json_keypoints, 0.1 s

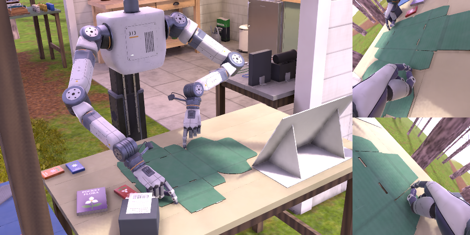R 720 -275 -4, 16 5 -99, 93 34 16, 0, tips 33 78 95, 28 112 120, 5 40 64, -10 37 59, -22 37 55. L 405 62 14, -8 6 -100, -76 64 10, 0, tips 33 -78 94, 29 -109 122, 6 -40 64, -10 -37 59, -22 -37 54. Base. Camera 1864 -862 880, -79 47 -40, 53 85 -5
{"right": {"points": [701.4, -281.2, 114.3, 710.8, -278.0, -5.7, 729.4, -271.3, -2.4], "thumb": [32.6, 78.3, 94.5], "index": [27.8, 111.9, 120.2], "middle": [5.1, 40.4, 63.9], "ring": [-9.7, 37.3, 58.7], "little": [-22.0, 37.3, 54.9]}, "left": {"points": [413.6, 55.0, 133.9, 396.9, 68.5, 15.4, 412.1, 55.7, 13.5], "thumb": [33.1, -77.9, 94.5], "index": [29.5, -109.1, 121.6], "middle": [5.7, -39.9, 64.2], "ring": [-10.1, -37.3, 59.0], "little": [-22.0, -37.2, 54.2]}, "base": [0.0, 0.0, 0.000]}

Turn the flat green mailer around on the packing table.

{"right": {"points": [698.1, -277.9, 111.6, 705.3, -275.5, -8.6, 723.9, -268.8, -5.7], "thumb": [33.2, 77.8, 94.8], "index": [28.7, 108.5, 121.4], "middle": [5.2, 40.4, 63.8], "ring": [-9.7, 37.3, 58.5], "little": [-21.9, 37.3, 54.8]}, "left": {"points": [421.6, 53.6, 130.7, 403.9, 68.4, 12.5, 419.1, 55.6, 10.4], "thumb": [33.1, -77.7, 95.2], "index": [28.6, -109.6, 121.5], "middle": [5.7, -39.9, 64.1], "ring": [-10.1, -37.4, 59.1], "little": [-21.8, -37.2, 54.1]}}
